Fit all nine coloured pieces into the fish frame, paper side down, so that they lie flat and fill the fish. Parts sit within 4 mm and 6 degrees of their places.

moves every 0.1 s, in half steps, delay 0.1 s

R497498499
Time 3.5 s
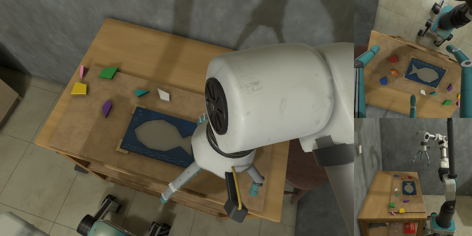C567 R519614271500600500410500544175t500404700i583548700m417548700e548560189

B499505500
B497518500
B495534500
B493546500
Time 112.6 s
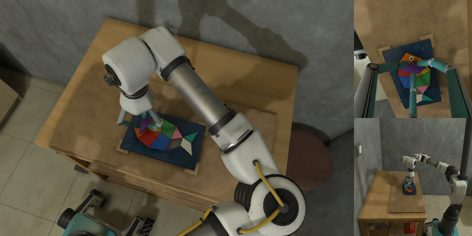C567 R484664315500600501590500543026t500481699i517509699m483510699e544609255

R606514439497552499500
R577522456499538498500
R549528472499524498500
R522522486
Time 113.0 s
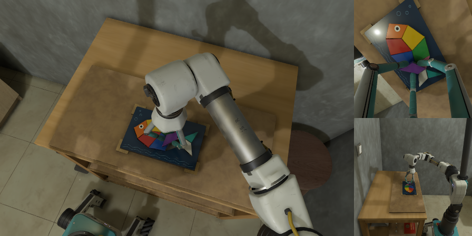C567 R502667305500600500599500516026t500481699i517509699m483510699e552610235

hold
hold
hold
hold
R497498499500508500500
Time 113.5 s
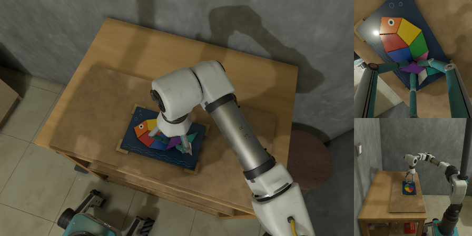C567 R504669304500600500599500513026t500481699i517509699m483510699e553612232

R496500500500514500500
R496502500500514500500
hold
R497502499
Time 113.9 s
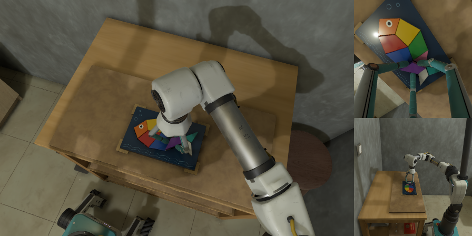C567 R504670304500600500600500507026t500481699i517509699m483510699e553612232

R497502499i494499498m507497498
R497504499
hold
R498502501
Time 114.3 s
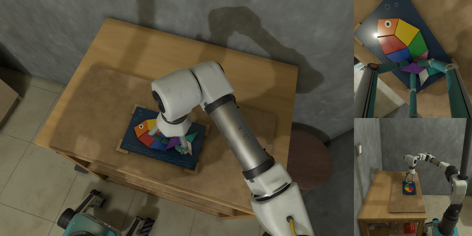C567 R504670304500600500600500506026t500481699i517509699m483511699e553612232

hold
hold
R497498499
hold
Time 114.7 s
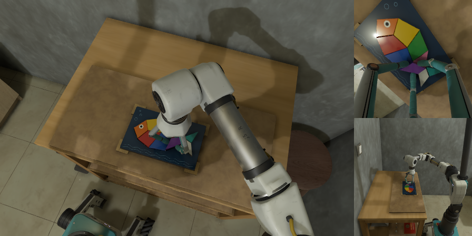C567 R504671304500600500600500506026t500481699i517509699m483511699e553613232

hold
Rt500502499i497500499m504498499
Rt500501500i500500501m500500501
Rt500499500i501500500m499500500
Rt500498500i501501499m499501499
Rt500497500i502501499m498501499
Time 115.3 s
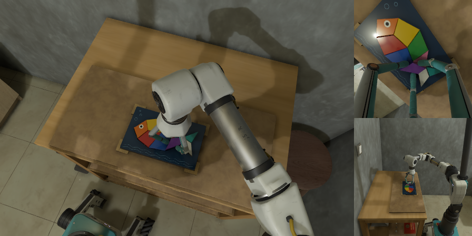C567 R504671304500600500600500506028t500481699i518510700m481511700e553613232

Rt500497500i502502500m498501500
R497498499t500496500i503502500m497501500
hold
Rt500498500i502501500
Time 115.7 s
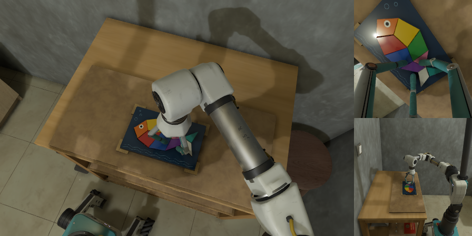C567 R504671304500600500600500506035t500477699i521512699m479513699e553613232

Ri501501501
Rt500499500
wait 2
R497478499t500494500i505503500m495503500
R497456499t500488500i512507500m490506500
R493424499t500485500i515509500m486508500
